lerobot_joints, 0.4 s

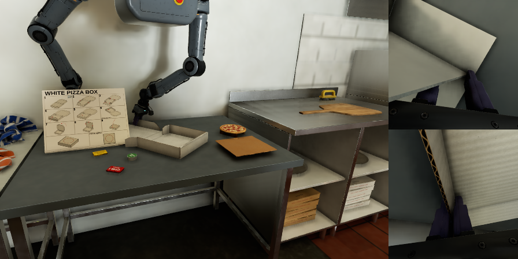R joints -8 -2 -24 73 0 -42 -2, 377 -36 19, 34 23 -91, -42 90 7, 9. L joints 54 32 -117 65 -56 -14 40, 328 355 32, -23 25 -94, 97 3 -23, 40. Torso joints 680. Base. Camera -1005 526 461, 76 -57 -31, -59 -81 2
{"right_j1.pos": -8.2, "right_j2.pos": -1.8, "right_j3.pos": -23.6, "right_j4.pos": 72.7, "right_j5.pos": -0.2, "right_j6.pos": -41.9, "right_j7.pos": -1.9, "right_grip.pos": 10, "left_j1.pos": 53.7, "left_j2.pos": 32.0, "left_j3.pos": -116.9, "left_j4.pos": 64.7, "left_j5.pos": -55.7, "left_j6.pos": -14.0, "left_j7.pos": 39.5, "left_grip.pos": 43, "t1.pos": 680.2, "forward.pos": 0.0, "left.pos": 0.0, "turn_left.pos": 0.0}

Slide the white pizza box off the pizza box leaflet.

{"right_j1.pos": -7.3, "right_j2.pos": -0.2, "right_j3.pos": -25.1, "right_j4.pos": 71.5, "right_j5.pos": 4.6, "right_j6.pos": -42.6, "right_j7.pos": -3.6, "right_grip.pos": 1, "left_j1.pos": 53.4, "left_j2.pos": 32.3, "left_j3.pos": -118.9, "left_j4.pos": 63.4, "left_j5.pos": -56.8, "left_j6.pos": -15.9, "left_j7.pos": 38.4, "left_grip.pos": 43, "t1.pos": 679.7, "forward.pos": -0.1, "left.pos": 0.0, "turn_left.pos": 0.0}
